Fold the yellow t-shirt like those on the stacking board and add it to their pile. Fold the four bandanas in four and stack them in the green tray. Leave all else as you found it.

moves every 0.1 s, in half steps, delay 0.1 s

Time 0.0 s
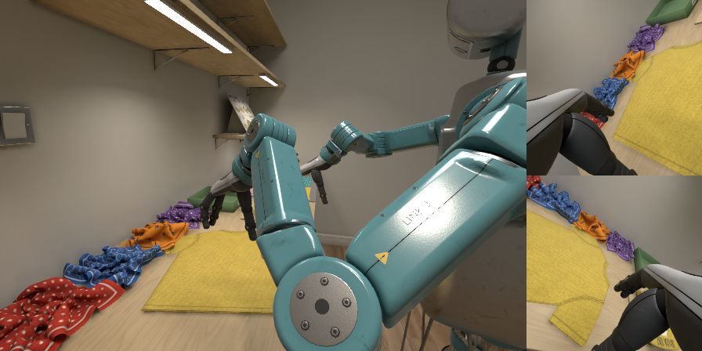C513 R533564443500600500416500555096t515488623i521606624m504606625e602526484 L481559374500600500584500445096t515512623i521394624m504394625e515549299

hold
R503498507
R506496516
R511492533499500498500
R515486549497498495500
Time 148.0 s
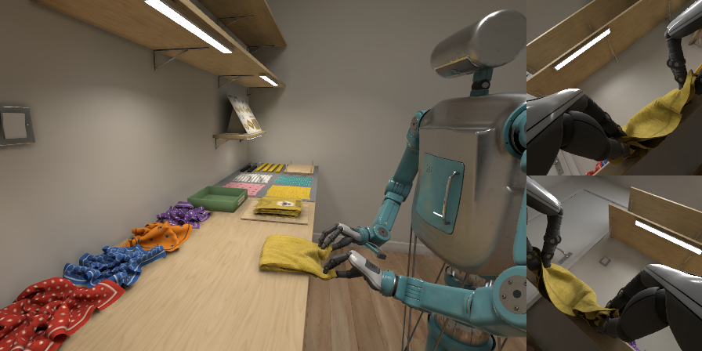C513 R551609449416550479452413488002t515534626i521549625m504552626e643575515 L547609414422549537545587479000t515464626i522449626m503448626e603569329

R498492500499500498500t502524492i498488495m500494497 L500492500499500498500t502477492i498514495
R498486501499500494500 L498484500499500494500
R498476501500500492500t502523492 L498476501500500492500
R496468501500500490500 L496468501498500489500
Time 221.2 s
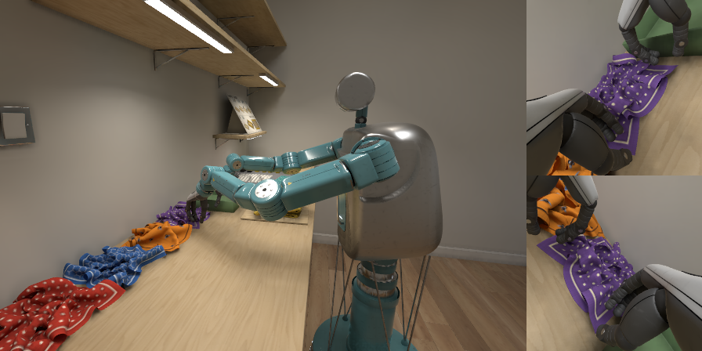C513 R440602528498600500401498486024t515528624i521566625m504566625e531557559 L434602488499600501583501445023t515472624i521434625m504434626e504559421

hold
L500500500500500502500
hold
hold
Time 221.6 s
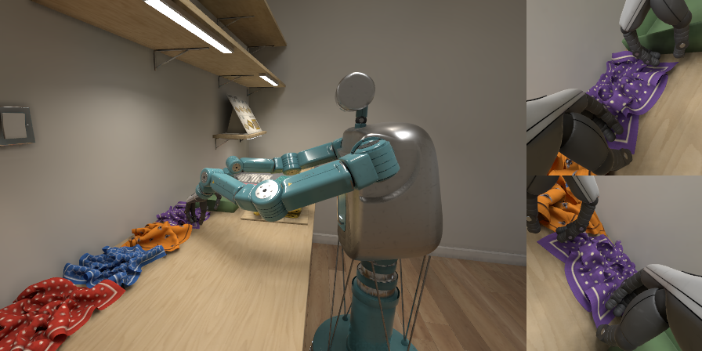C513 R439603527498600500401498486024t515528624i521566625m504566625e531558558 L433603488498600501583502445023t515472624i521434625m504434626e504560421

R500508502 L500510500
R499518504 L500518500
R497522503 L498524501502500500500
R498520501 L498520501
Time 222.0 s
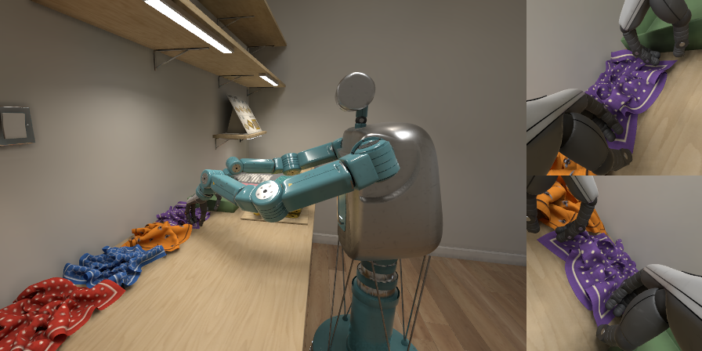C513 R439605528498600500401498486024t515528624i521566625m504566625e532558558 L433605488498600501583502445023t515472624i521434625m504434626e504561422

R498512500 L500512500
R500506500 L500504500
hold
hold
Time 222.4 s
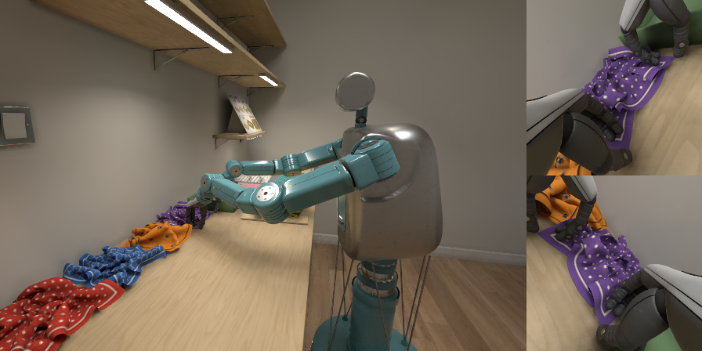C513 R439608528498600500401498486024t515528624i521566625m504566625e532559557 L433608488498600502583503445023t515472624i521434625m504434626e505562422

hold
L500502500
R500502500
R500504500 L500504500
R498506500 L500506500
R498506500
R500508500
R500506500t500501500i500499500 Lt500499500m500501499
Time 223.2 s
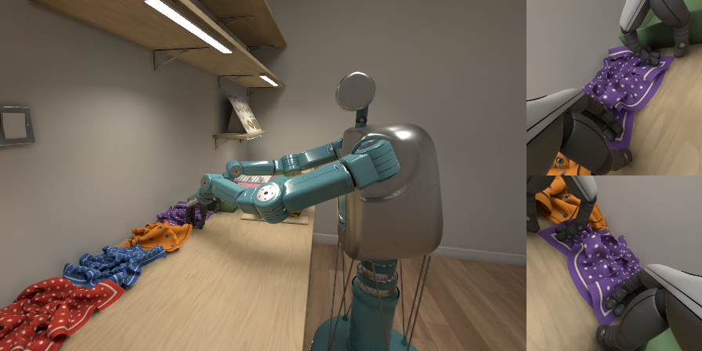C513 R439608528498600500401498486024t515527624i521566625m504566625e531559557 L433608488498600502583503445023t515472624i521434625m504434626e505562422

R498506500t501505499i500496499m500498499 L498506501t500495499i500502499m500502499
R494506501t501509498i500494498m500497499 L495504503t501491498i499505499m500504499
R494506501t501511497i500493498m500497499 L495504503t501489497i499506498m500504499
R492506500t501507499i500497499 L493504504t501493499i500503500m500502500
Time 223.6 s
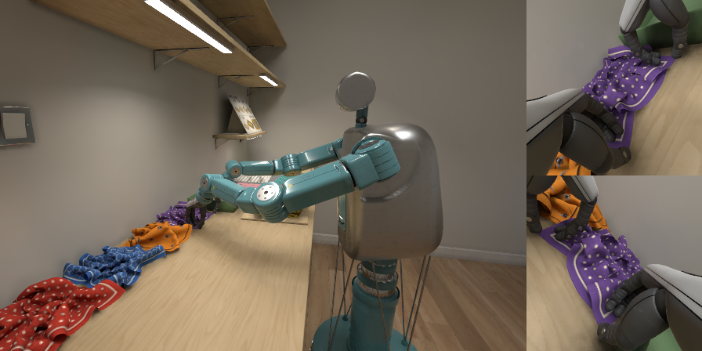C513 R438608528498600500401498486016t515532623i521561624m504564624e531559556 L432608488498600502583503445015t515467623i521437624m504437625e505562423

R488504497t501506499i500497500m500498500 L490502506t500494499i500503500m500502500
R488502497 L490502506i500502500m500501500
R492504498t500504499i500497500m500498500 Lt500496499i500503499m500502500
R498504501t500503499m500498500 L498504501t500497499i500503499m500502500
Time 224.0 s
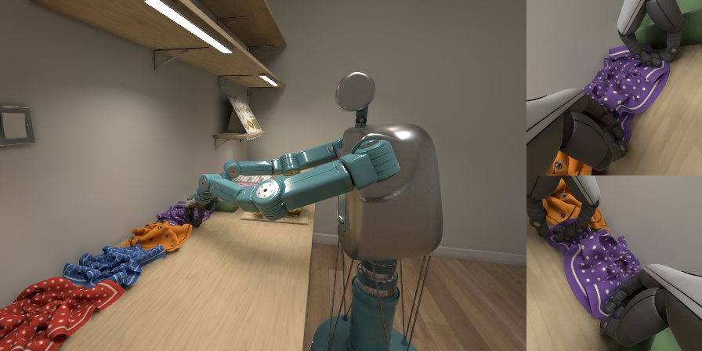C513 R436609528498600500401498486005t516539622i521557623m504561624e530558553 L431608489498600502583503445004t516460622i521442624m504440624e504561425

Rt500503499i500498499
Ri500498500m500498500 Lt500498500i500502500m500501500
R501506502500500500500t500502500 Lm500501500
Lt500498500i500501500
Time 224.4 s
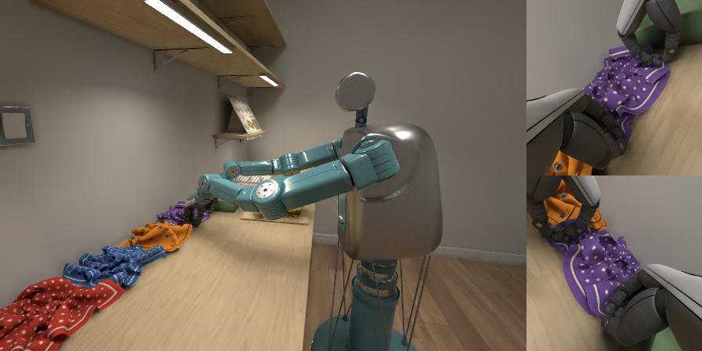C513 R436609528498600500401498485002t516541621i521555623m504559624e530558553 L431609490498600502583503445000t516458621i521444623m504442623e504560426

Rt500503500i500498499m500499500 Li500502500m500501500
R500506500m500499500 Lt500498499m500502500
Rt500503499i499497499m500498500
Lt500498500i500502500
Rt500503499
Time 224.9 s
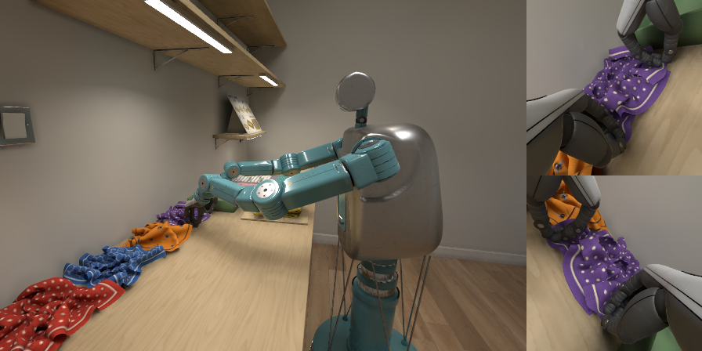C513 R436609527497600500401497485000t516541622i521555623m504558624e530558553 L431609490498600502583503445000t516457621i521445623m504444623e504560426

Rt500504499 Lm500501500
R503500503 L502500500t501497499i500503499
R506494501 L504492499t501496499m500502500
R508484500i500496499 L507482497
R511472496m500499500 L509470498
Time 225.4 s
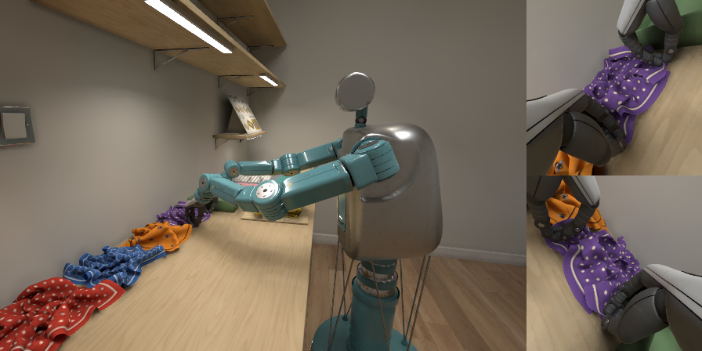C513 R437608528498600500401498485000t516542622i520555624m504557624e530558554 L431608489498600502583503445000t516456622i521446624m504446624e504561425

R513466497 L511466496i500503499m500501500
R511466498t500504499m500499500 L513466497t499506503i500496502m500498502
R506478499i500496499 L509478498t499502503i500500502m500502502
Rt501505499 Li500502501
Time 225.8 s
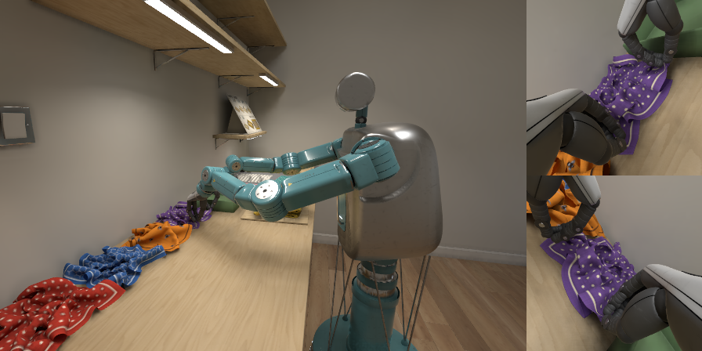C513 R439601527498600500401498485000t516542622i521555624m504556624e531558558 L434601489498600502583503445000t515458623i521444625m504446625e504560422

Ri500495499m500499500 Lt500498500i500505500m500504500
R500500500 Lt501497499i500503499m500501499
Rt501505498m500498500 Lt501495498i500503499m500501499
Rt500505498i500495498 L498500500t501500499i500498499m500496500
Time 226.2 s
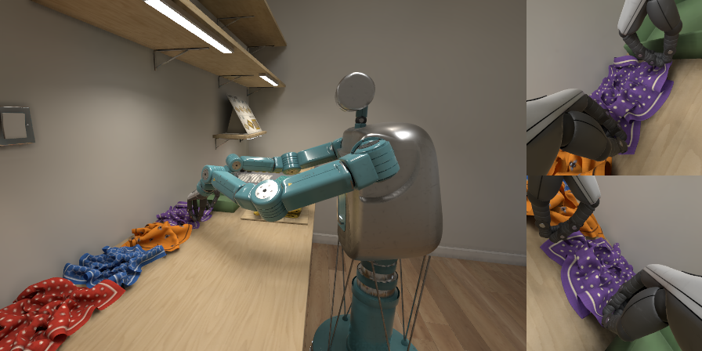C513 R439601527498600500401498485000t516543622i521553624m504555624e531557558 L434601489498600502583503445000t515458625i521447625m504448625e504560421

L496502501t500510500i500490500m500491500
Rt500495502i500501501m500501501 L493504503500498500500t500517501i500485501m500488500
Rt500498502i500498501m500498501 Lt500516500i500487500m500487500
L498502501t500510500m500490500
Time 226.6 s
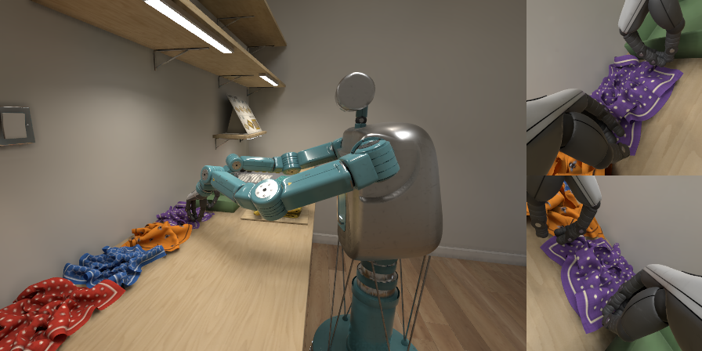C513 R439601527498600500401498485000t515542623i521554625m504554624e531557558 L433601489498600502584503445016t515468625i521436626m504439625e504559422

Rt500501501i500496500m500496501 Li500497500
Rt500499500i500499499m500501500
Rt501505498i499495498m500499499
Rt501510496i499492497m500497498 L498504501
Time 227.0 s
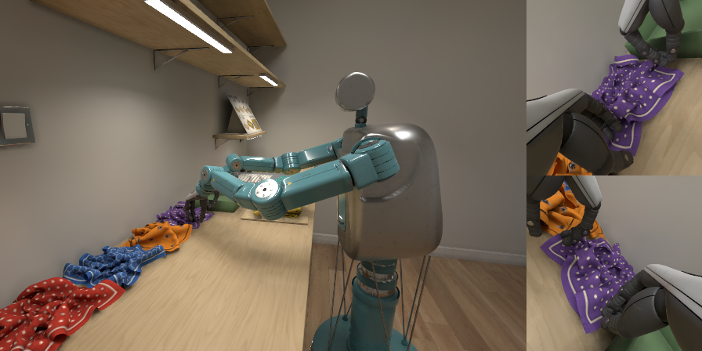C513 R439601527498600500401498485000t515540624i521552625m504552625e531557558 L433601489498600502584503445029t515475624i521431626m504431625e504559422

Rt501511497 L493510503
Rt501503499i500497499m500499500 L489516504500498500500
Rt501502500 L487520503
L486522505500498500500
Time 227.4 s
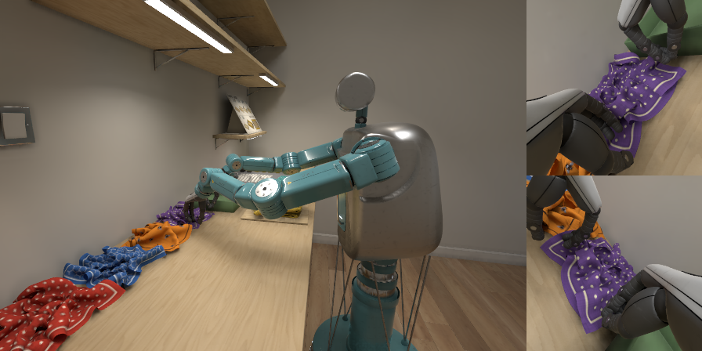C513 R439601527498600500401498485000t515542624i521551625m504550624e531557558 L431604490498600502584503446029t515475624i521431626m504431625e504559424

L486520505500498500500
L489516504500498500500
L494512501
L498506501500498500500
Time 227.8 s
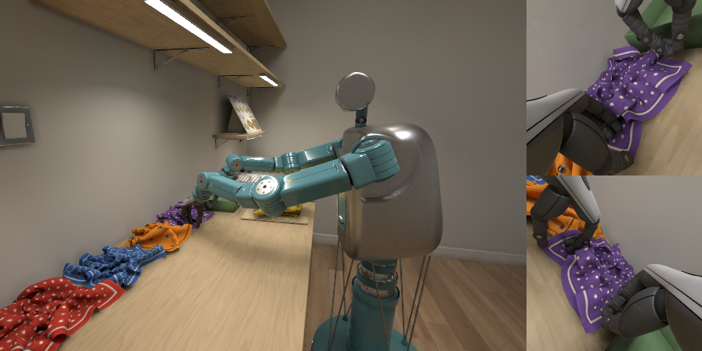C513 R439601527498600500401498485000t515541624i521551625m504550624e531557558 L429607490498600501585502447029t515475624i521431626m504431625e504559428

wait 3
Ri500498499 L500502500
L500504500
L500506500
L500508500
hold
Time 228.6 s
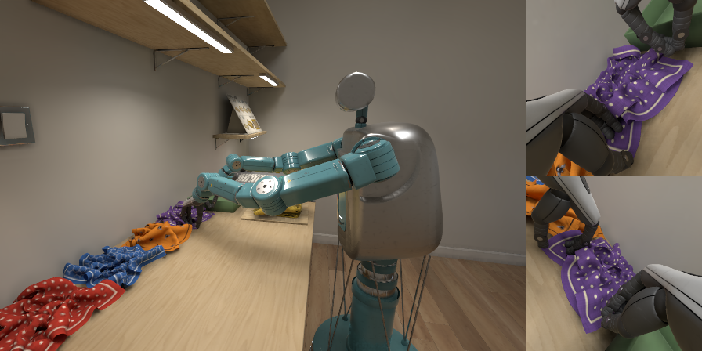C513 R439601527498600500401498485000t515542624i521552625m504550624e531557558 L428608491498600502585502448030t515475624i521431626m504431625e504559429

Lt500499500i500502500
Lt501497499i500503499
L498506500t501493499i500505499m500501500
L496506501t501489497i499507498m500503499
L495506503t501489498
Ri500497499 Li500505499m500503499
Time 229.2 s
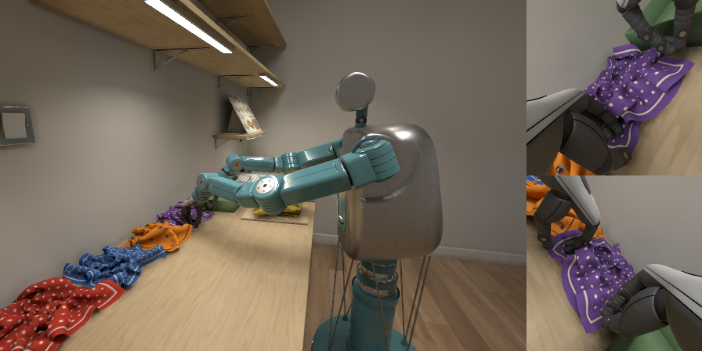C513 R439601527498600500401498485000t515542624i521552625m504551624e531557558 L428608491498600501585502448018t516468623i521437624m504433624e504558430

L498504501
L497504503t500497500i500502500m500502500
L497506503i500502500m500502500
L498506501t500497500i500502500m500502501
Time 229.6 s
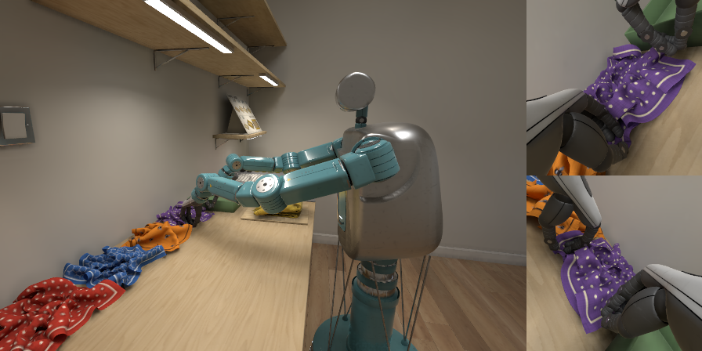C513 R439601527498600500401498485000t515542624i522552625m504551624e531557558 L427609491498600502585502448009t516462622i521441624m504435624e504558431

L498506501i500502499m500502500
Ri499496499 L493506503t500497500i500502500m500503500
L490506506i500502500
L490506506i500502500
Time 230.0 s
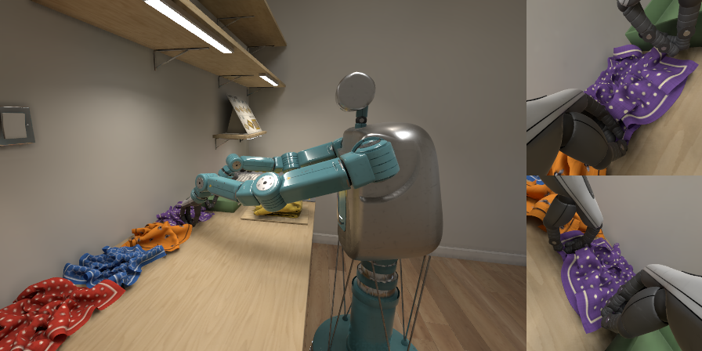C513 R439601527498600500401498485000t515542624i522551625m504550624e531557558 L426609492498600502585502448003t516459622i521444623m504439624e504557433

L495506503t500498499i500502500m500502500
Lt500498499i500502500
Ri500497499 Lt500498499
Lt500498500i500502500
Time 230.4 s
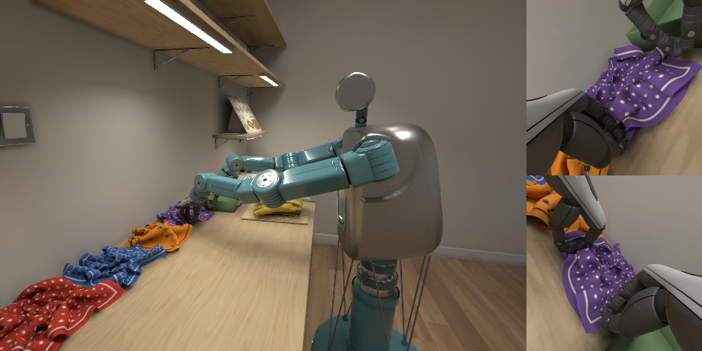C513 R439601527498600500401498485000t515541624i521551625m504550624e531557558 L425609493498600502585503448000t516457621i521446623m504441623e504555436

Lm500501500
hold
Lt500497499i500502499m500502500
hold
L500500500500500500500i500502499
L502500499
hold
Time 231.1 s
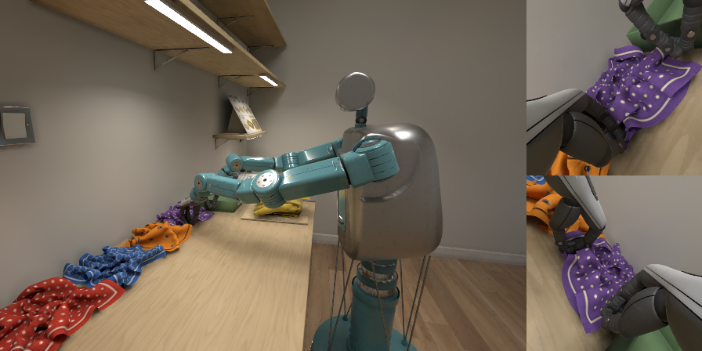C513 R439601527498600500401498485000t515542624i522551626m504550624e531557558 L425609493498600502585503448000t515456621i521446623m504443624e504555436

L504498499498500500500
L506492499
L509488498
L509486498
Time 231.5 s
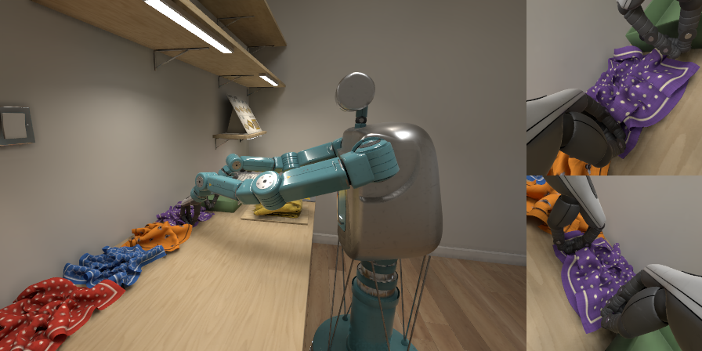C513 R439601527498600500401498485000t515542624i522551626m504550624e531557558 L426607492498600501585502448000t515456621i521446623m504443624e504556434

L507486497
L506486499
L507488497t500506503i500497502m500500502
Lt500504503i500499502m500502502
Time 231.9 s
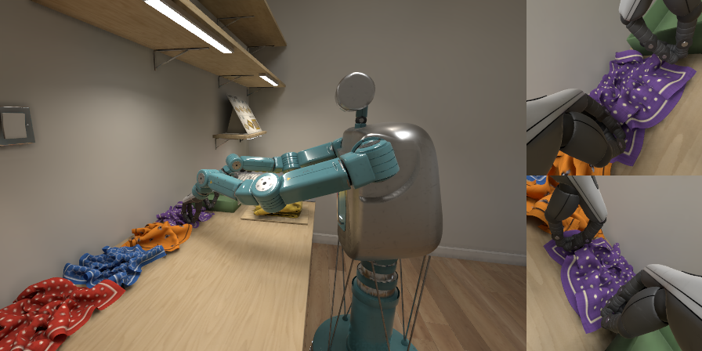C513 R439601527498600500401498485000t515542624i522551626m504550624e531557558 L428605492498600501585502448000t515456621i521446623m504443624e504557431

L502498500
Lt500498501i500503500m500505500
Rt500501499i499499499m500502500 L500500500t500507500i500494500m500494499
R498500500500502500500t500491500i500510501m500509501 L498498500t500513500i500488500m500488500
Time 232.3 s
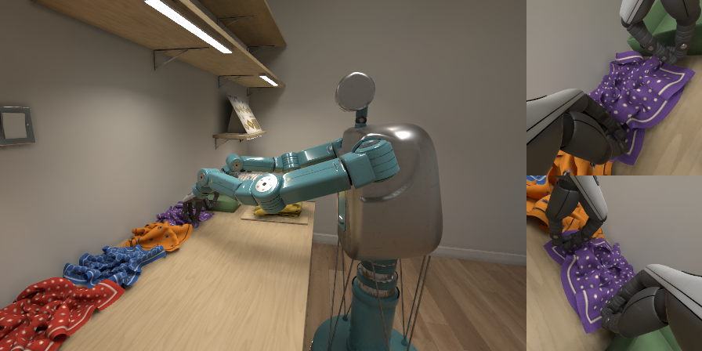C513 R439601527498600500401498485000t515541624i522551626m504551624e531557558 L428604492498600501585502448000t515460624i521446625m504446626e504557430

R496500499500504500500t500480500i501521501m500520501 L496498499500498500500t500519500i500483500m500486500
R494500499500506500500t501476501i500525501m500523501 L496496501500496500500t500520500i500481500m500485500
R494500499500506500500t500481500i499519499 L494496499500494500500m500486500
R492500498500508500500t500490500m500511500 L494496499500494500500m500490500
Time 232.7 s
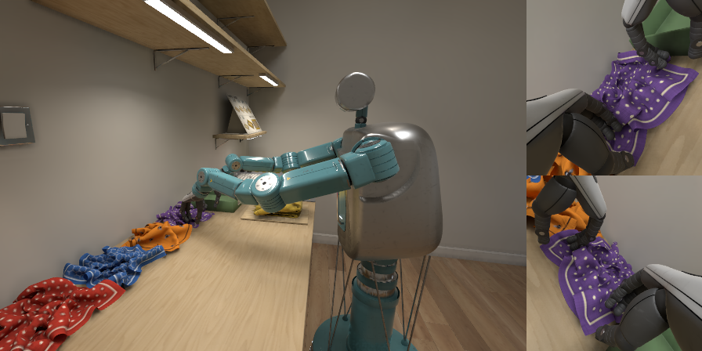C513 R438601527498600500401498489035t515522625i522572627m504571626e531557557 L428604492498600501586502449037t515480624i521426625m504429625e504557430

R492500498500510500500 L494496501500494500500t500503500
R492500498500510500500i500501500 L492494500500494500500
R490500500500508500500 L492494500500494500500
R490500500500508500500 L492496500500494500500
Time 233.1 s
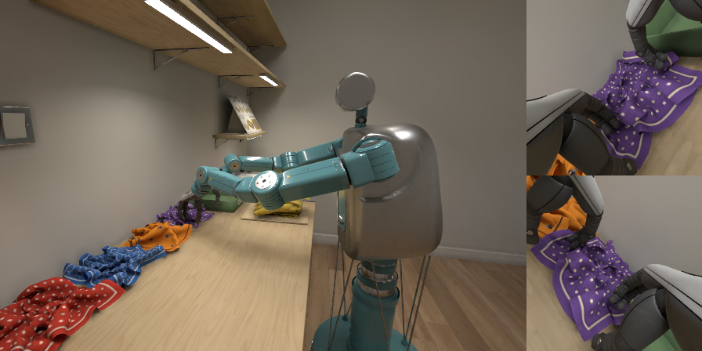C513 R437601527498600500400498495048t515516624i521578625m504578626e530556555 L426603491498600501588502453049t515485624i521422625m504422625e503555432

R490500498500510500500 L492494500500494500500
R492500498500510500500 L492494500500494500500
R492498498500510500500 L494494501500494500500
R492498500500508500500 L494496499500494500500
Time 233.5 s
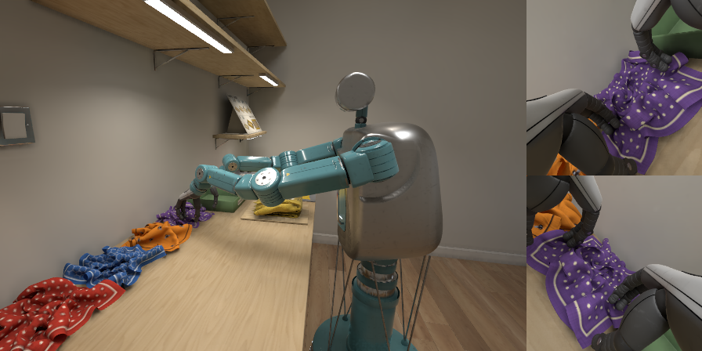C513 R435601526498600500400498502048t515515624i521578625m504579626e528555552 L425601492498600501590502457049t515485624i521422625m504422625e503553434

R494500499500506500500 L496496499
R496500499500504502500 L496498499500498500500
R496500499 L498498501500498500500
R498502500500502500500
